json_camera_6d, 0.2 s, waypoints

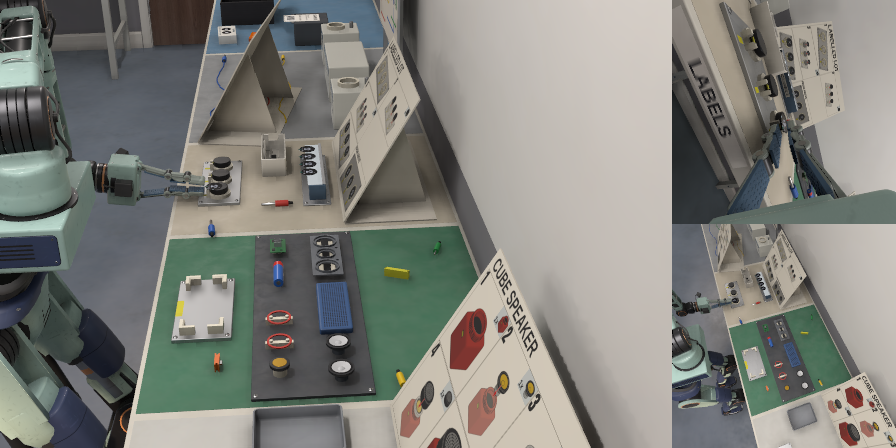R -303 -83 2023, 99 8 11, 12 -88 -46, 13. Base. Camera 894, -2 -88 -47
{"arm": {"position": [-0.303, -0.083, 2.023], "rotation": [-0.064, -0.468, 0.881, 0.121, -0.880, -0.459], "gripper": 0.013}, "base": [0.000, 0.000, 0.000]}

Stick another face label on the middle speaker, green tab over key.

{"arm": {"position": [-0.307, -0.085, 2.019], "rotation": [-0.063, -0.469, 0.881, 0.121, -0.880, -0.459], "gripper": 0.013}, "base": [0.000, 0.000, 0.000]}
